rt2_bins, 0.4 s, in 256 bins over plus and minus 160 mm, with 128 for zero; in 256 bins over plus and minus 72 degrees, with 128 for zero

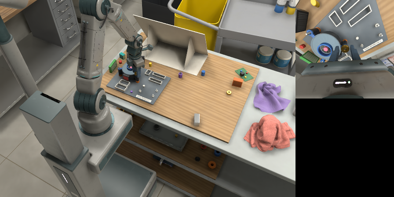R 438 6 94, 0 0 -100, -51 -86 0, 36. Base. Camera -474 -606 1180, 55 33 -77, 48 -88 -3

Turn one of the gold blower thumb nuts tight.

0 128 128 128 128 128 218 172 128 128 128
